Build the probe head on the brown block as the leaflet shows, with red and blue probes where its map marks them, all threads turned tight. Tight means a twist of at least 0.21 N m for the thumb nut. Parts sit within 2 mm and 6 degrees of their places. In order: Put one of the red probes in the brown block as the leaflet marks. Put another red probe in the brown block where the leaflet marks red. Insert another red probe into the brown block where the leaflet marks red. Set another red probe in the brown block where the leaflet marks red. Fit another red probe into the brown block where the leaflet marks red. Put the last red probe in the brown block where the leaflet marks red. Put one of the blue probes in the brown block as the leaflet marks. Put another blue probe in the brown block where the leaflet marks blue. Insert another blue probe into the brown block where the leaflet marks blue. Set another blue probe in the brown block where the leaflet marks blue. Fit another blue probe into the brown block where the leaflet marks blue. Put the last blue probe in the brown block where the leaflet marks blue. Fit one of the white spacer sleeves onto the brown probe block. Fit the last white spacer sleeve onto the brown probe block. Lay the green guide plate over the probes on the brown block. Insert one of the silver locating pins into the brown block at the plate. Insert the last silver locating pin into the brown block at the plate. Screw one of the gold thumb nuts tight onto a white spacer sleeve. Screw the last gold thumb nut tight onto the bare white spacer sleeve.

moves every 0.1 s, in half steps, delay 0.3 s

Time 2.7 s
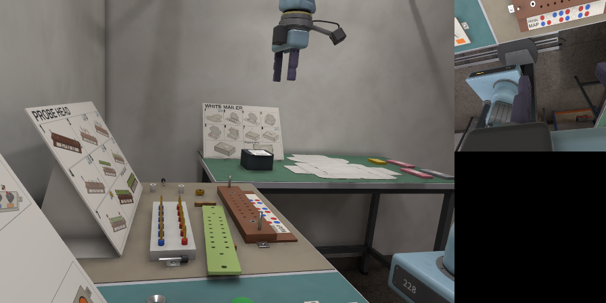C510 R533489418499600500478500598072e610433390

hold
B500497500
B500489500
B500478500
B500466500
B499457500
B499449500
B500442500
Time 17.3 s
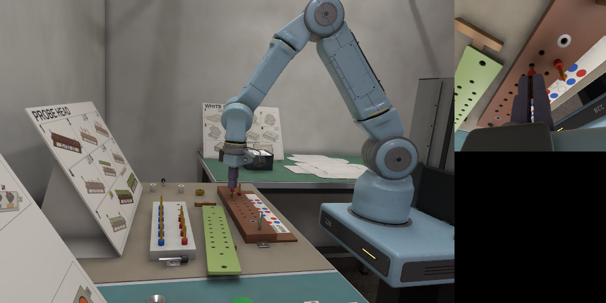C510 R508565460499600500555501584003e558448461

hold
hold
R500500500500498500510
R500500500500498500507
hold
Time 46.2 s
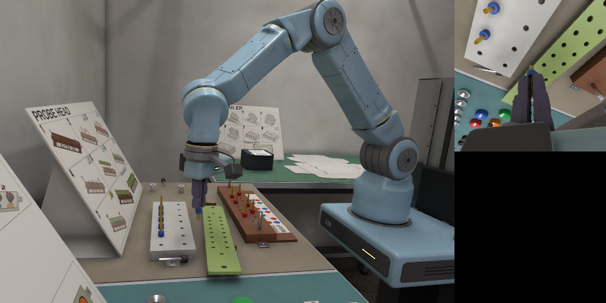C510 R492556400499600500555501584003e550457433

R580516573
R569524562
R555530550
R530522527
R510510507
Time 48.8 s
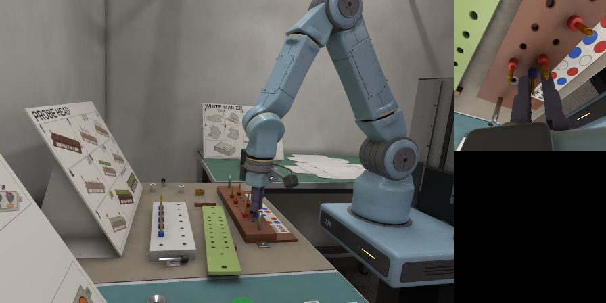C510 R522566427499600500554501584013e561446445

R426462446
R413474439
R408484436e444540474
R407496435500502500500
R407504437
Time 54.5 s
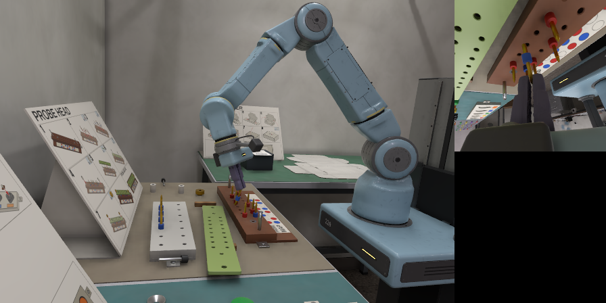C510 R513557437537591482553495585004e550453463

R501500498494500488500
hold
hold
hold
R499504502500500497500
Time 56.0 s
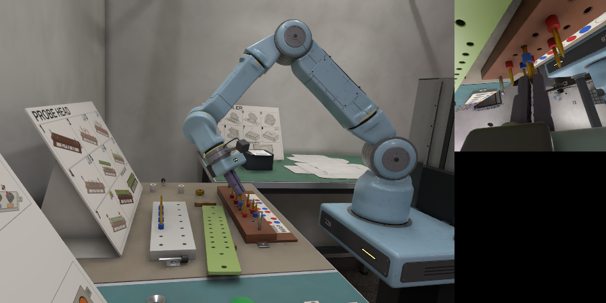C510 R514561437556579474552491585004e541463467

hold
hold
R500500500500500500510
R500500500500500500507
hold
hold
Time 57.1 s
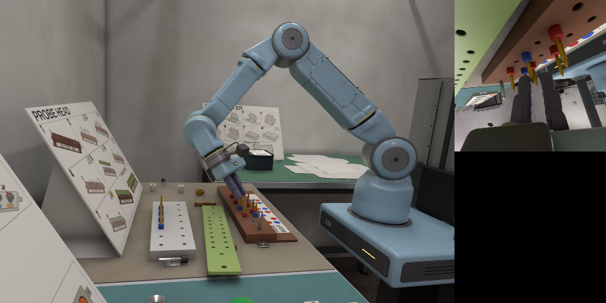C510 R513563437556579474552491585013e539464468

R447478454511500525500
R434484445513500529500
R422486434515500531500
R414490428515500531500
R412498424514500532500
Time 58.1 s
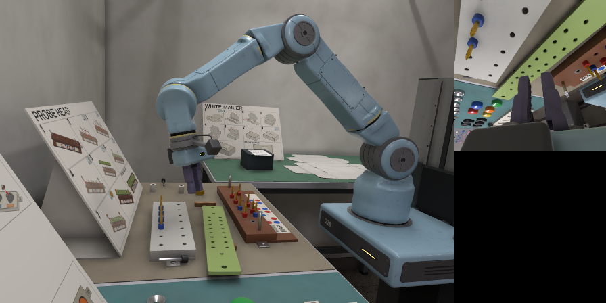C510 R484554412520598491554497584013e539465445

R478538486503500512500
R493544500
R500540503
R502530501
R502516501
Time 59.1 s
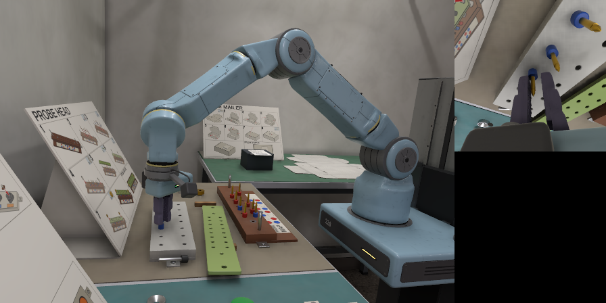C510 R470568401499600500554501584013e534475432

hold
hold
R500500500
hold
R500498500
R500484500
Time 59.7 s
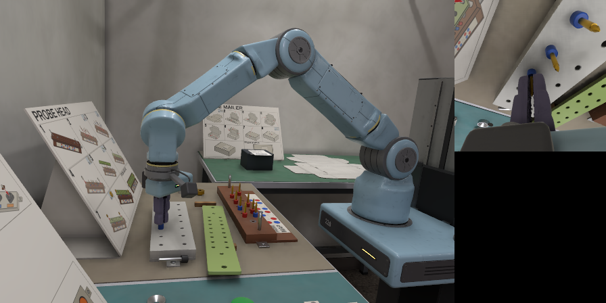C510 R470568402499600500554501584004e534475433

R503468502
R515464516e519470519
R533472533e526458529
R553478553e536446536
R567484564e544440542
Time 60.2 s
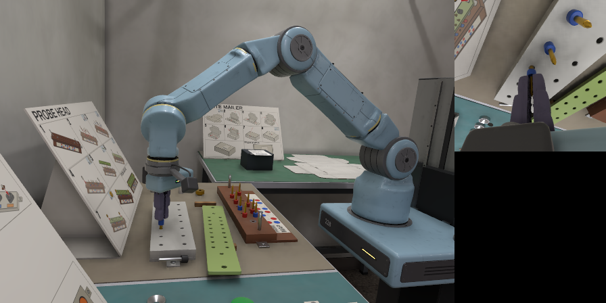C510 R471564402499600500554501584003e535473433

R576492572e547442544
R578498576e548448542
R580504578e547454541
R578508579e545460540
R575510574e540466537
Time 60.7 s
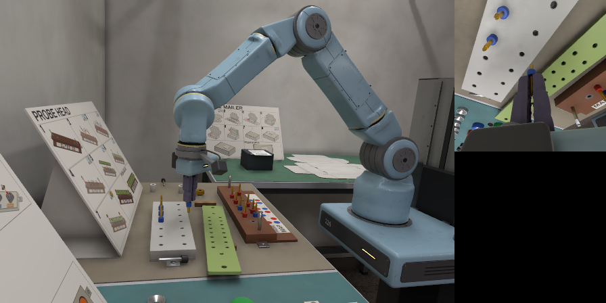C510 R485559416499600499554501584003e545459443

R572510572e537470534
R559508558e530478527
R545508543e520486520
R524508522e510494510
R507504507e500500503
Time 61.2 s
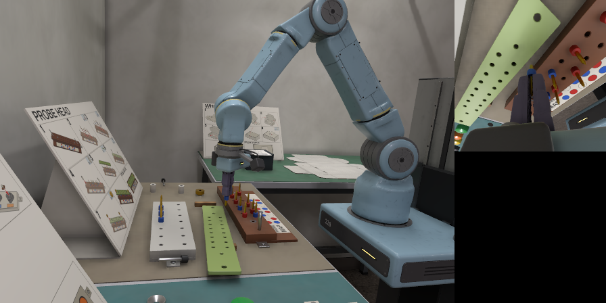C510 R506561437499600499554501584003e557448453

hold
hold
hold
R499512502
R499522502
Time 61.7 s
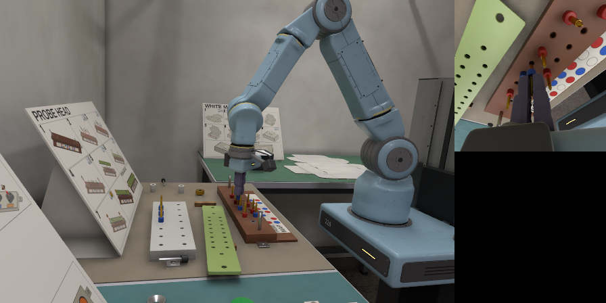C510 R512563443499600500554501584003e560446456

R500526500
R500522500
R500512500
R500504500
hold
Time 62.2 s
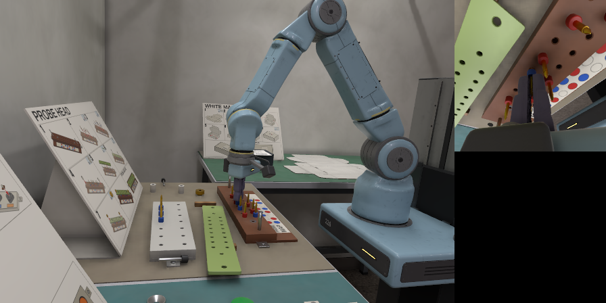C510 R512567443499600500554501584003e557448456

hold
R500502500500500500510
R500502500500500500507
hold
hold
R498484499
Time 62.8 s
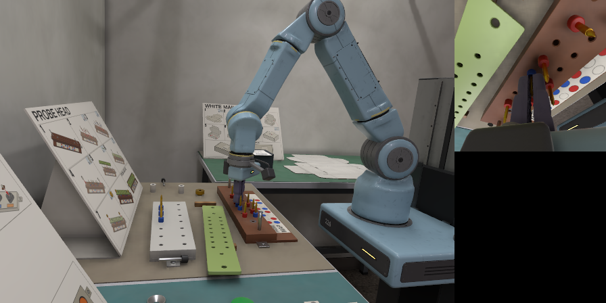C510 R512568443499600500554501584007e556449456

R500456497
R483440485
R457442467
R432460448
R419476438
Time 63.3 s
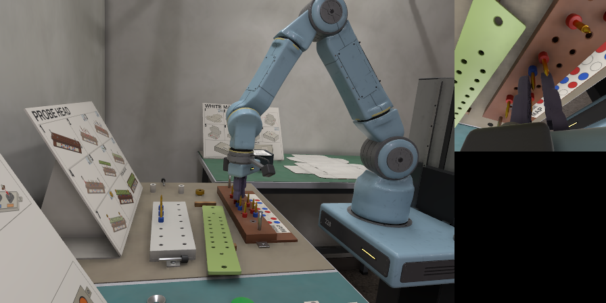C510 R512564443499600500554501584013e559447456

R412490434
R409498434
R409506434
R408514433e434564465
R416522439e439568465
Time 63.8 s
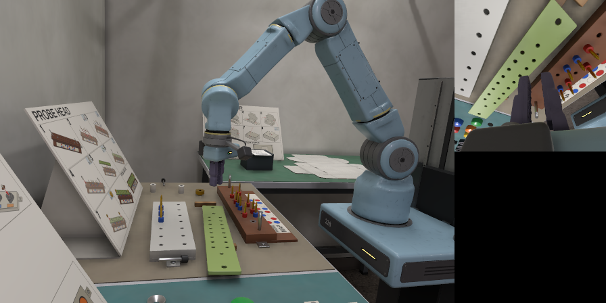C510 R494554429499600500554500584013e554451450

R427532447e445568467
R450540464e457558474
R478544486e475536487
R497540500e487518498
R502532504e492510501
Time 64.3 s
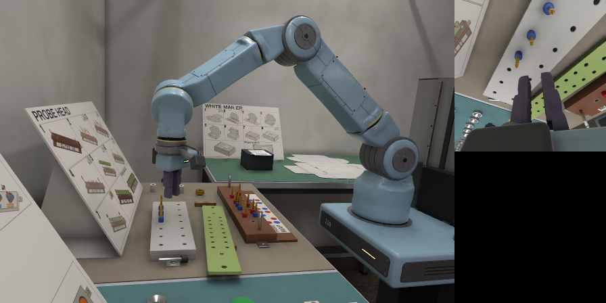C510 R471558412500600500554500584013e537468440

R500520503e494508501
Re497504500
hold
hold
hold
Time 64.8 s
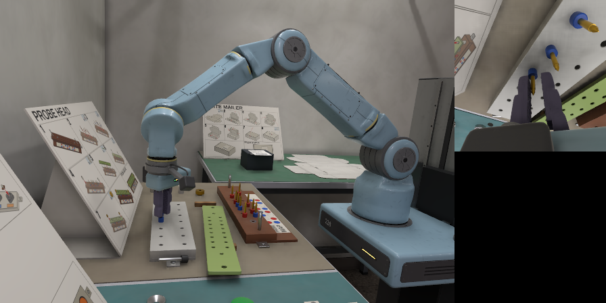C510 R468568410499600500554501584013e533474439

R500500500502500501487
hold
hold
hold
hold
hold
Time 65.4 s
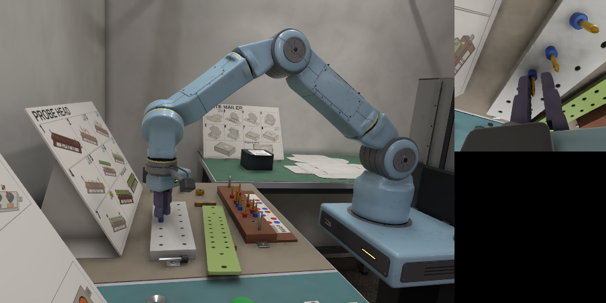C510 R468568410499600500554500584013e533474438

hold
hold
hold
hold
R501498498
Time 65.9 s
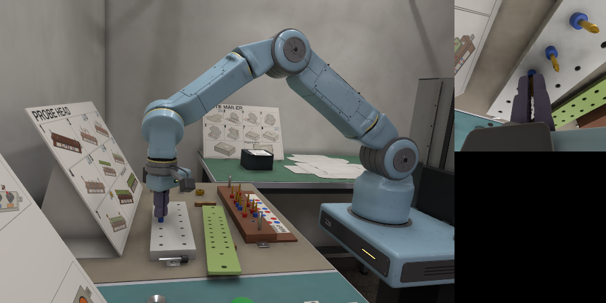C510 R468568411499600500554500584004e533474438

R501480498
R504458501
R516448512
R533450526
R551454542
R564454551
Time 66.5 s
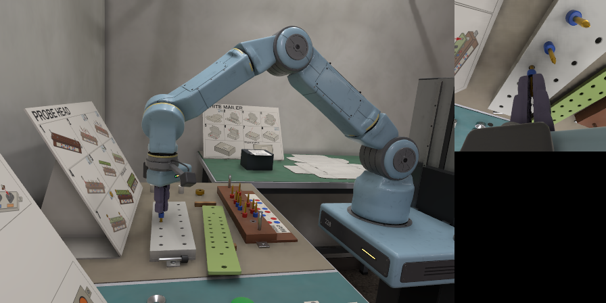C510 R469563410499600500554500584004e534472438

R574460561
R581468566
R587476571
R588486569
R584502568
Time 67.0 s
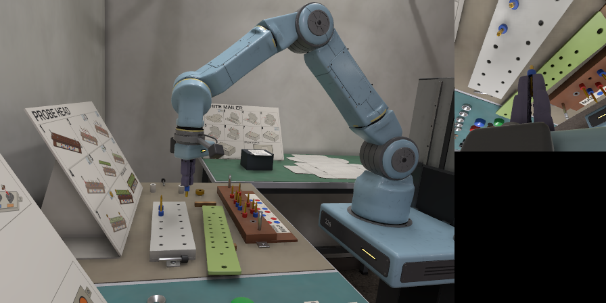C510 R483551422498600500554501584003e548456446

R579516565
R573530560e530482530
R562544550
R546558538
R530558524
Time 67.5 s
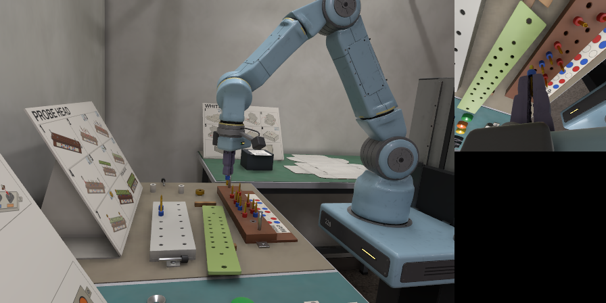C510 R506549441498600500554501584003e565443455

R515538513
R506516505
hold
hold
hold
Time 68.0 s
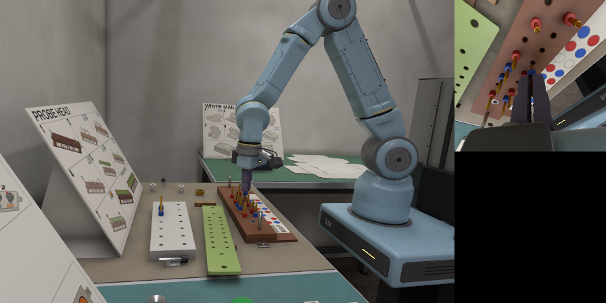C510 R517562450499600500554500584003e563444459

R497510500
R497520500
R500524500
R500522500
R500514500
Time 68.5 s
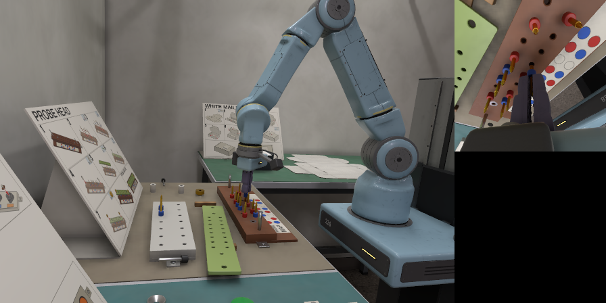C510 R517564450499600501554500584003e562445459

R500504500
hold
hold
R500500500500500500510
R500500500500500500507
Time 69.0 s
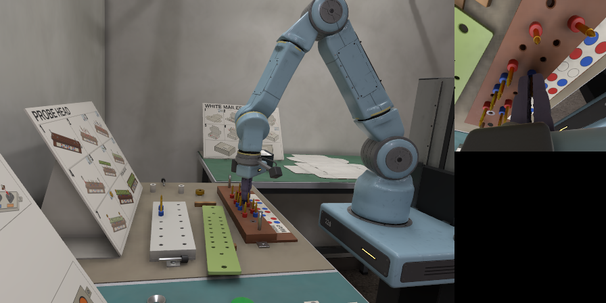C510 R517568450499600501554500584003e559447458

hold
hold
R498486499
R498460499
R487444491
R466448478
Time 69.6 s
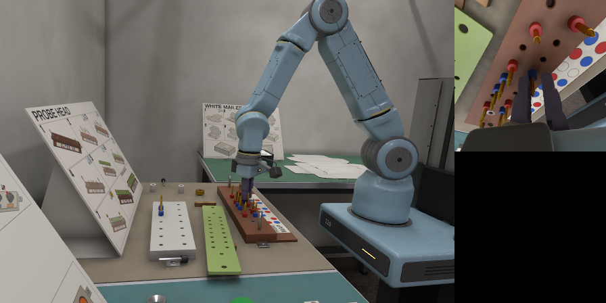C510 R517568450499600501554500584013e559447458

R443458463
R425466453
R414476445
R408486443
R403494442
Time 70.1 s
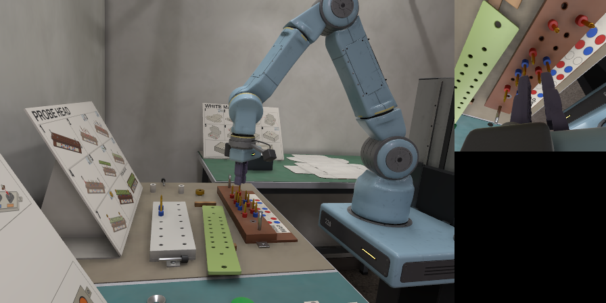C510 R510556445499600501554500584013e564444457

R402502441e433554476
R408512443
R412522448
R421530455
R437536464
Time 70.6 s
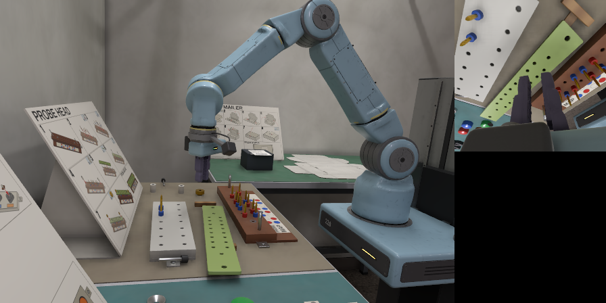C510 R485552430499600501554500584013e549455450

R461538479
R483544493
R497544500
R500536503
R502522501500502500500
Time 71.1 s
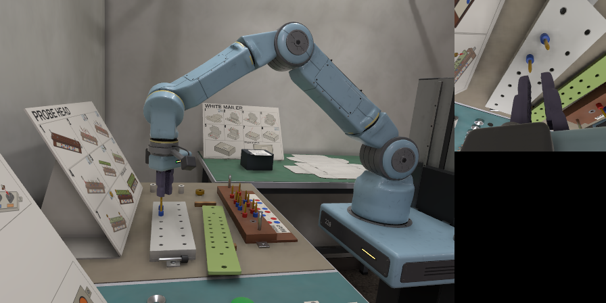C510 R467560419499600501554500584013e535470443

hold
hold
hold
R499500502500500500487
hold
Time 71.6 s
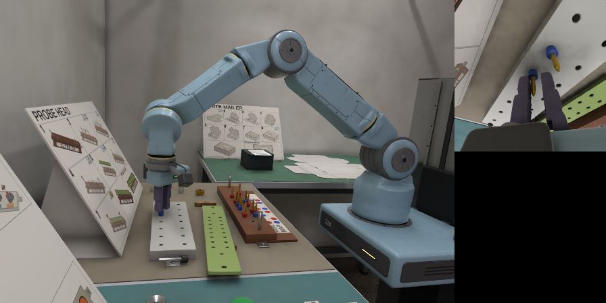C510 R466568419499600500555500584013e532474443

hold
hold
hold
hold
R501488498
R501468498
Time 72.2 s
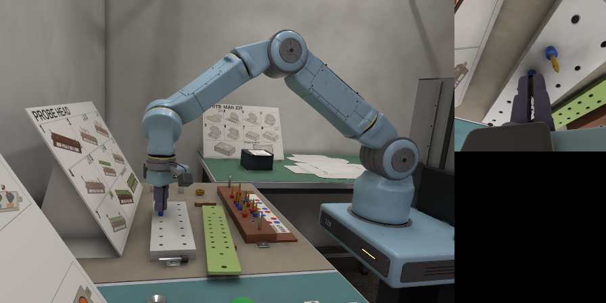C510 R466568419499600501555500584004e532474443

R513454509
R533454529
R555462550
R573470563
R580480570
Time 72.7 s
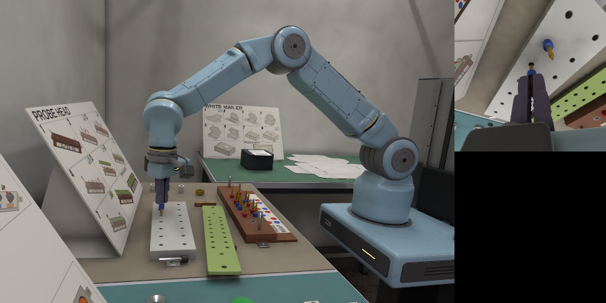C510 R467562420499600501555500584004e535470443

R585488574
R586494575e558450547
R586498575500498500500
R585504574
R586512572
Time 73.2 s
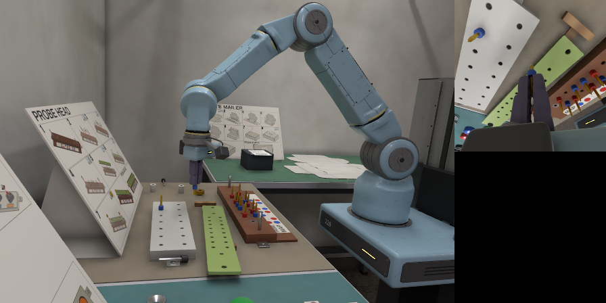C510 R486555437499600500555500584003e549454453

R576520565
R563532556
R542532538
R520524517
R505512504
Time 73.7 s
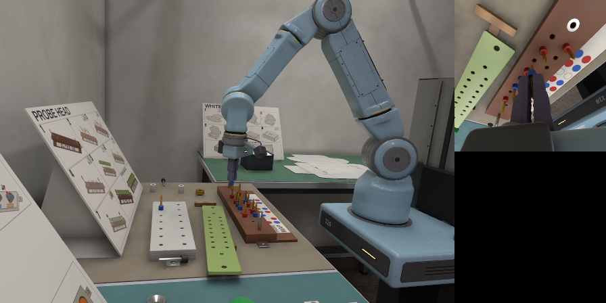C510 R509557456498600500554501584003e563445463

R498504499
hold
hold
hold
R500512500
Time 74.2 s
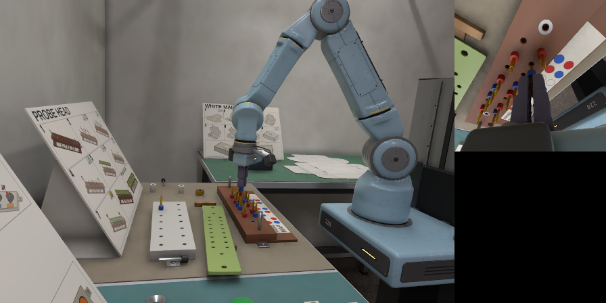C510 R515563461499600501554500584003e563445465

R500522500
R500524500
R500522500
R500514500
hold
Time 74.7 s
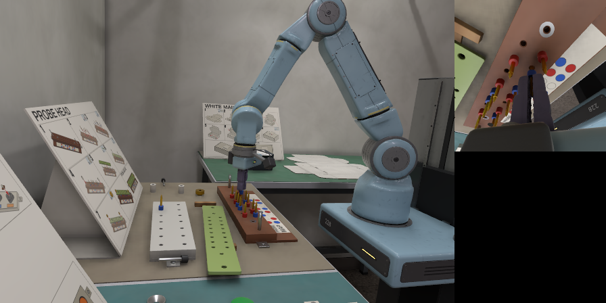C510 R515566461499600501554500584004e561446465

hold
R500500500498500499510
R500500500498500499507
hold
hold
R500496500
